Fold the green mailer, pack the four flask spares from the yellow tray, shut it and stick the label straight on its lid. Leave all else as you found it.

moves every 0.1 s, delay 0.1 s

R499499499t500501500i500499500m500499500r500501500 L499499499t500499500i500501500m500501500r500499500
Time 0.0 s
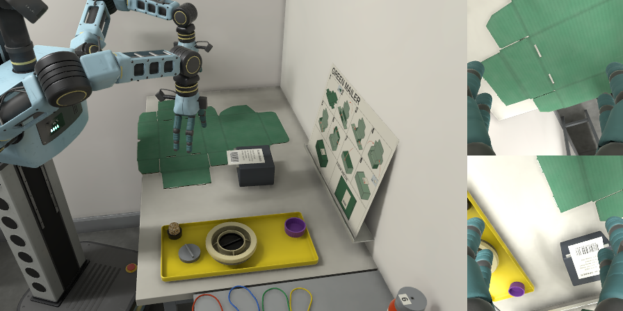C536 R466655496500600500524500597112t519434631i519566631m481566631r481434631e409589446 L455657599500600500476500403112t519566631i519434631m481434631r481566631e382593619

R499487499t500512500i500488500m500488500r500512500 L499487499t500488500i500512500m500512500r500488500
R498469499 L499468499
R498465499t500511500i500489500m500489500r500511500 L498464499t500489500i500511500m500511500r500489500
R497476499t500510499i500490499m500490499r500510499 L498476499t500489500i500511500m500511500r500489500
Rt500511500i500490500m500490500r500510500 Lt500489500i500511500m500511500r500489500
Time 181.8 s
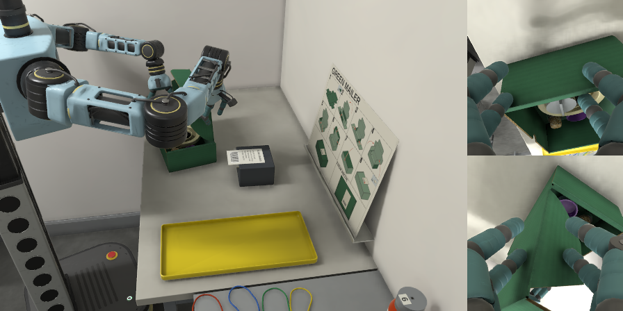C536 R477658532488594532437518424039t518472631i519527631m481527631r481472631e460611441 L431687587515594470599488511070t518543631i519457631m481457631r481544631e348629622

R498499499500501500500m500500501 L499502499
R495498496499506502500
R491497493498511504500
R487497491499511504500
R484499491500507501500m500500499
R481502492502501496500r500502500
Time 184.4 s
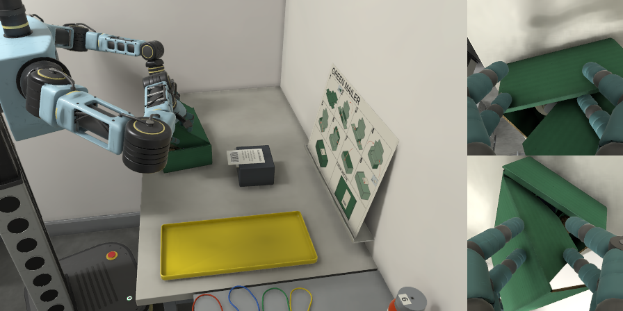C536 R453670522514590541433538437039t518472631i519527631m481527631r481472631e452615423 L431687587515594470599487509070t518543631i519457631m481456631r481543631e348630622

hold
hold
hold
L499495503m500505500r500498499
Rr500510498 L497489505
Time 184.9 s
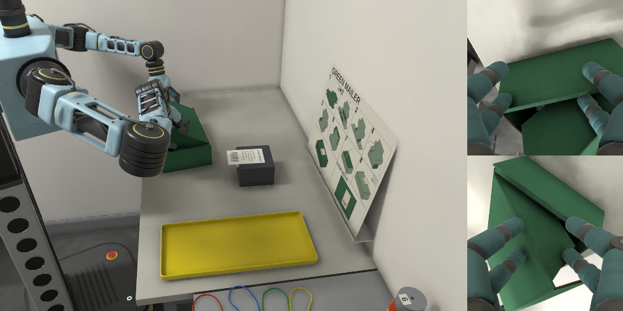C536 R450673521517589542435542437039t518472631i519527631m481527631r481472631e451616422 L431687587515594470599487509070t518543631i519457631m481456631r481543631e348630622

L496483507
L496480508501497500500t500494500i500505500m500507500r500494500
L497477510505494497500m500506500
Rm500501500r500506499 L497473510510491493500i500505500m500505500r500494500e487484508
Rm500501500r500503499e501498502 L495471510513489490500t500495500i500505500m500505500r500495500
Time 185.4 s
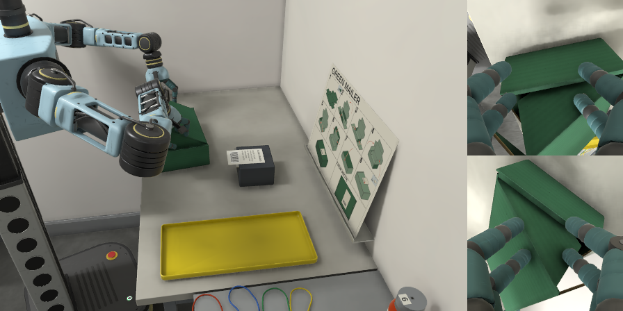C536 R450673521517589542435542437039t518472631i519527631m481527631r481478630e451616422 L430679591518595474598485513061t518538631i519461631m481462631r481538631e346627623

Rr500502500 L493470508514489489500t500497500i500504500m500504500r500496500
Rr500501500 L488470504514489489500t500490499i500515498m500515498r500485498
Rr500499500 L480470498515489490500t500496500i500506500m500506500r500494500
Rr500499500 L470468491515489490500t500501500i500499500m500498500r500501500
Rr500498500 L465468486514490490500t500504501i500495501r500506501
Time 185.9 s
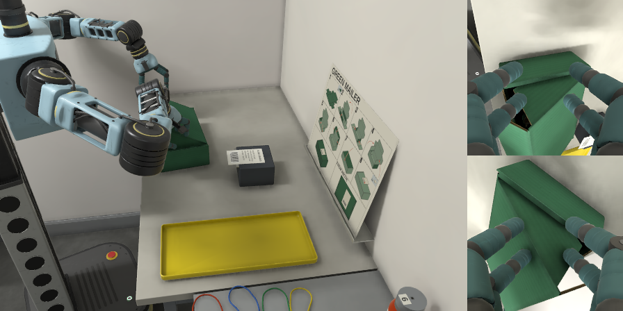C536 R450673521517589542435542437039t518472631i519527631m481527631r481477630e452615422 L425666593536593500591465524043t518531630i519471630m481472630r481528630e338620626

Rr500498501 L473478488509493493500
Rr500497501 L486490493
L496498498501499500500
Rr500498501 Lr500501500
Rr500498501
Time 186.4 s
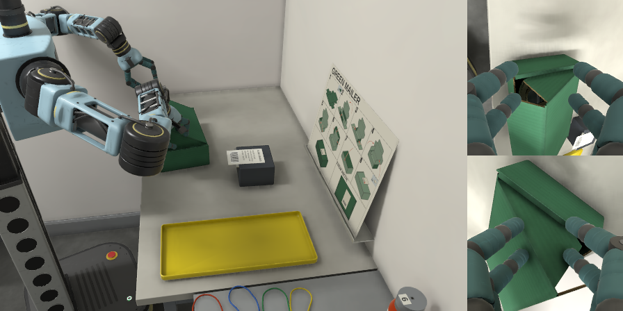C536 R450673521517589542435542437039t518472631i519527631m481527631r481474631e452615422 L417659590543590513585455527052t518534631i519466631m481466631r481533631e332616627

Rr500498500 L500499496
L505499479
L511499461
L516498448500501500500
L518497443
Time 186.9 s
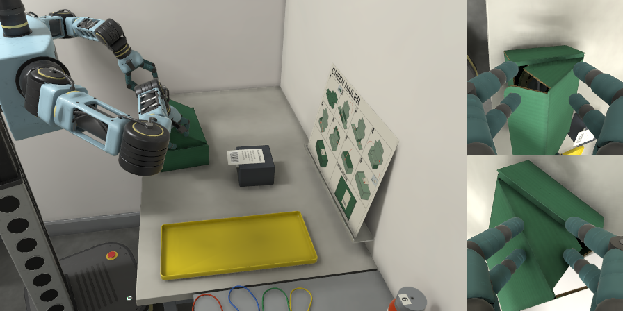C536 R450673521517589542435542437039t518472631i519527631m481528631r481472631e452615422 L419658582542590513586456527052t518534631i519466631m481466631r481534631e338619626

L517497442500501500500
Rr500501500 L516497442500501500500
L516497443
Rr500502500 L516498444500501500500i500501500m500501500
L516500445t500494499i500509499m500509499r500491499e550498464
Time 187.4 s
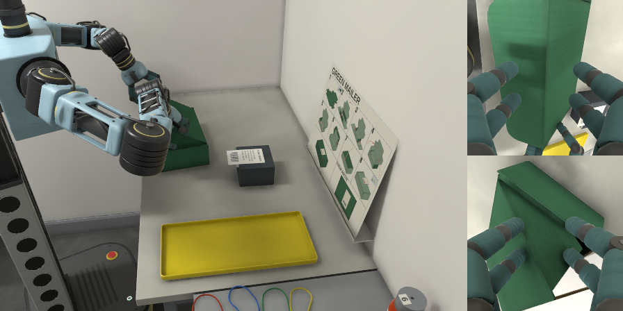C536 R450673521517589542435542437039t518472631i519527631m481528631r481471631e452615422 L428657556542590513586456526052t518534631i519466631m481466631r481534631e367626616

L514504448499502500500t500497500i500503500m500503500r500497500e543492466
L509513459t500491499i500513498m500513498r500487498e529496473
Rt500494500i500506500m500506500r500496500 L504522471t500500501i500498500m500498500r500501500
Rt500484500i500516500m500516500r500484500 L501524485t500501500
R499499500500501500500r500482500 L500522495m500494501
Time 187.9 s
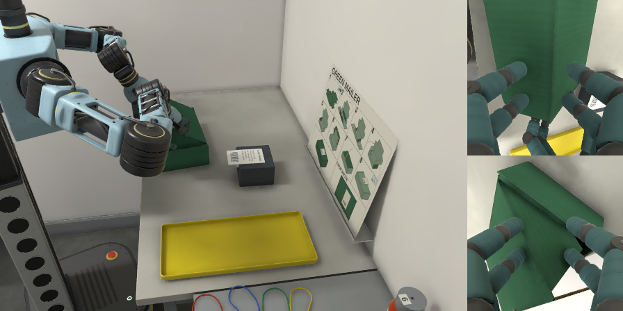C536 R451673520517589542435542437044t518470631i519530631m481530631r481470631e452615422 L433663537542590513587457525039t518529631i519474630m481473630r481527630e385626602

R500490493499503502500r500483499 L500514500m500497501r500503501
R502482487498505504500r500493500
R504484487498508508500r500501500
R505494492498510511500 Lr500501500
R506502495498512513500
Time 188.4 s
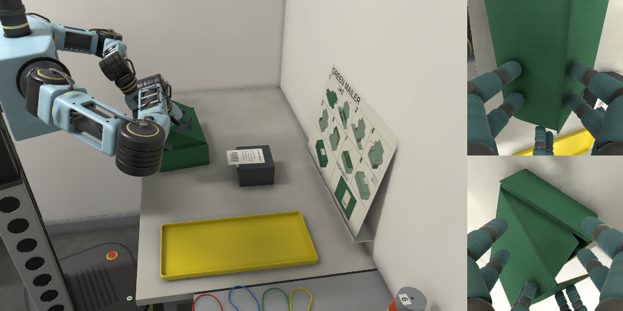C536 R452668516514591539428536441070t518457631i519543631m481543631r481454631e450613419 L433667536542590512587456525046t518531631i519469631m481469631r481531631e384628601

R506505497498513513500
R505505497498513513500
R505505497498513513500 Lr500499500
R506505497498513513500
R506505497498513513500
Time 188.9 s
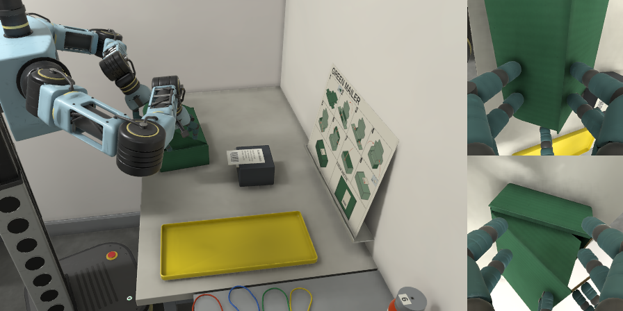C536 R454671515502594535412518456070t518457631i519543631m481543631r481456631e450613420 L433667536542590512587457525046t518531631i519469631m481469631r481532631e384628601

R505505497498513513500
R505506498498512512500
R502514501499509509500 Lt500500501
R499522505
R496525508e505506510
